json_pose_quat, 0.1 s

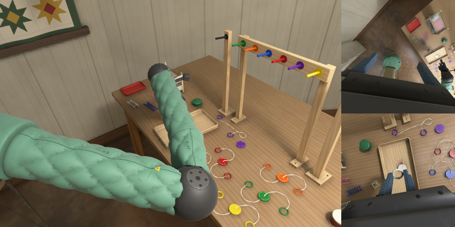R 668 -559 145, 31 -25 -92, -66 -75 -2, 29. L 806 -3 605, 0 0 -100, 0 -100 0, 110. Camera -134 -871 781, 72 33 -61, 34 -93 -10
{"right": {"position": [0.668, -0.559, 0.145], "rotation": [0.064, 0.914, -0.349, 0.196], "gripper": 0.029}, "left": {"position": [0.806, -0.003, 0.605], "rotation": [0.001, -1.000, 0.000, 0.001], "gripper": 0.110}}

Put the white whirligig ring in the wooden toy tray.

{"right": {"position": [0.654, -0.546, 0.108], "rotation": [0.039, 0.926, -0.358, 0.115], "gripper": 0.000}, "left": {"position": [0.806, -0.003, 0.606], "rotation": [0.001, -1.000, 0.000, 0.000]}}
